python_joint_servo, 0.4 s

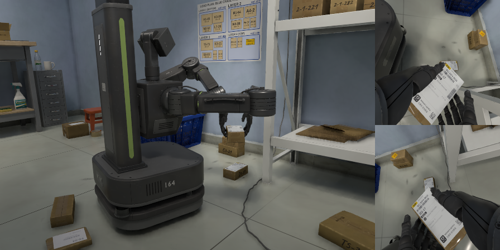R joints 93 59 -93 113 -70 65 -97, 434 -118 359, -50 69 -53, 67 -8 -74, 22, tips 58 74 72, 26 105 95, 5 112 100, -17 106 95, -38 89 83. L joints 116 -10 -108 103 -94 81 72, 431 -115 359, 80 -27 -53, 27 -62 74, 23, tips 58 -74 73, 26 -105 94, 5 -113 100, -17 -106 95, -38 -89 83. Torso joints 58. Base. Camera -473 -1145 673, 51 83 -22, 85 -53 -3
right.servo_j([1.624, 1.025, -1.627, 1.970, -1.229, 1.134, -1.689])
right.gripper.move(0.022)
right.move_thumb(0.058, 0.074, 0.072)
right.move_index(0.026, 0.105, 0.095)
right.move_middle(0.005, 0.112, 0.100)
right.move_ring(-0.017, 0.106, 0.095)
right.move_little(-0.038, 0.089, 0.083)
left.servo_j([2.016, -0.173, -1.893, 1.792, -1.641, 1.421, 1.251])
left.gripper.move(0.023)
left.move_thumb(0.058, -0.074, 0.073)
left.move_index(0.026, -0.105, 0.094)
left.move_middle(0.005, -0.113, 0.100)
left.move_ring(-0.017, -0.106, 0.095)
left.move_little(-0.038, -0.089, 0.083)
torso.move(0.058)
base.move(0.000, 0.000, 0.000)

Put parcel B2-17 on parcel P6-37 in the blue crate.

right.servo_j([1.610, 0.867, -1.596, 1.840, -1.120, 1.238, -1.919])
right.gripper.move(0.007)
right.move_thumb(0.058, 0.073, 0.072)
right.move_index(0.025, 0.101, 0.097)
right.move_middle(0.005, 0.107, 0.104)
right.move_ring(-0.016, 0.099, 0.099)
right.move_little(-0.037, 0.087, 0.084)
left.servo_j([2.100, -0.197, -1.951, 1.750, -1.489, 1.425, 1.422])
left.gripper.move(0.007)
left.move_index(0.026, -0.101, 0.096)
left.move_middle(0.005, -0.107, 0.103)
left.move_ring(-0.017, -0.099, 0.099)
left.move_little(-0.036, -0.087, 0.084)
